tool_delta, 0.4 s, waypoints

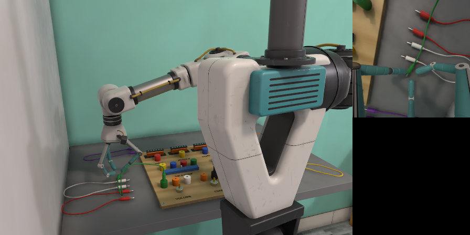R -210 511 879, 0 100 0, -100 0 -9, 25, tips 0 -19 168, 16 9 168, -16 9 168. Base. Camera 516, 0 31 95, 100 1 0

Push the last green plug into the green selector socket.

R501500527499500502499t500500500i500500500m500500500 B500500500
